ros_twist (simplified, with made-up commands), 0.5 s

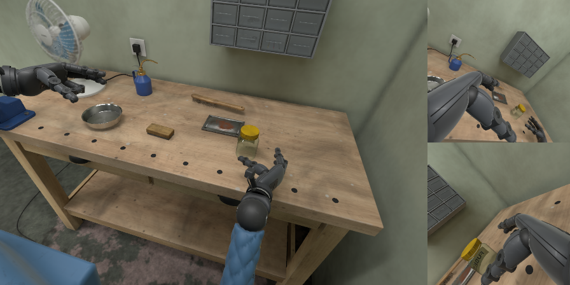R 611 -336 81, 86 49 -18, 50 -87 1, 96, tips 17 -13 122, 29 106 123, 6 107 125, -18 107 121. L 494 111 284, 13 -94 -30, -99 -14 2, 96, tips 17 13 122, 29 -106 124, 6 -107 125, -13 -40 67. Camera 91 -314 544, 74 18 -64, 28 -96 5

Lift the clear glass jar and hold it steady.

right_twist: {linear: {x: 0.095, y: 0.056, z: -0.035}, angular: {x: 0.00, y: 0.00, z: 0.00}}
right_gripper: {position: 0.091}
right_thumb: {thumb_x: 0.000, thumb_y: 0.014, thumb_z: 0.004}
right_index: {index_x: 0.000, index_y: -0.013, index_z: 0.003}
right_middle: {middle_x: 0.000, middle_y: -0.010, middle_z: 0.000}
right_ring: {ring_x: 0.001, ring_y: -0.016, ring_z: 0.000}
left_twist: {linear: {x: 0.000, y: 0.000, z: 0.000}, angular: {x: 0.00, y: 0.00, z: 0.00}}
left_gripper: {position: 0.096}
left_thumb: {thumb_x: 0.000, thumb_y: 0.000, thumb_z: 0.000}
left_index: {index_x: 0.000, index_y: 0.000, index_z: 0.000}
left_middle: {middle_x: 0.000, middle_y: 0.000, middle_z: 0.000}
left_ring: {ring_x: 0.000, ring_y: 0.000, ring_z: 0.000}
